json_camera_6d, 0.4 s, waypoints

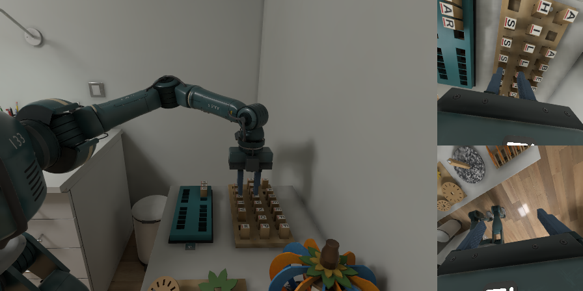R -210 148 4, -1 93 36, -22 35 -91, 110. L 82 123 694, -2 94 35, 100 0 4, 32. Base. Camera 432, 1 -93 -36
{"right": {"position": [-0.210, 0.148, 0.004], "rotation": [0.974, 0.093, -0.205, -0.224, 0.352, -0.909], "gripper": 0.110}, "left": {"position": [0.082, 0.123, 0.694], "rotation": [-0.033, -0.350, 0.936, 0.999, 0.004, 0.036], "gripper": 0.032}, "base": [0.000, 0.000, 0.000]}

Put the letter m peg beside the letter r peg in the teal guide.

{"right": {"position": [-0.210, 0.148, 0.005], "rotation": [0.974, 0.093, -0.204, -0.224, 0.353, -0.908], "gripper": 0.110}, "left": {"position": [0.108, 0.137, 0.687], "rotation": [-0.033, -0.349, 0.937, 0.999, -0.001, 0.034], "gripper": 0.032}, "base": [0.000, 0.000, 0.000]}
